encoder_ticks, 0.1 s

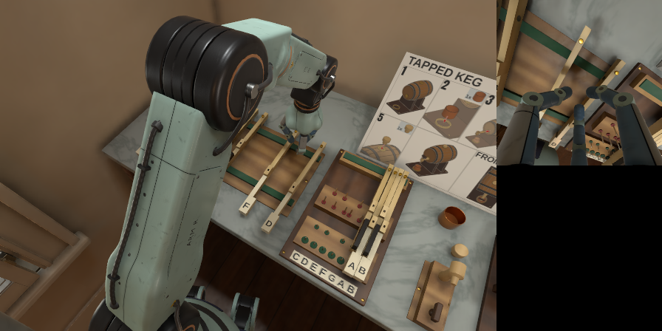R joints 23 25 95 7 49 84, 466 -201 83, 3 1 -100, -37 -93 -2, 26, tips 0 -21 146, 18 11 146, -18 10 146. Torso joints 208. Base. Camera -52 -169 743, 54 12 -84, 17 -98 -2
2314,2335,3127,2124,2607,3006,26,0,-21,146,18,11,146,-18,10,146,208,0,0,2048

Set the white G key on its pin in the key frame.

2247,2339,3114,2112,2618,3080,26,0,-22,146,18,11,146,-19,11,146,208,0,0,2048
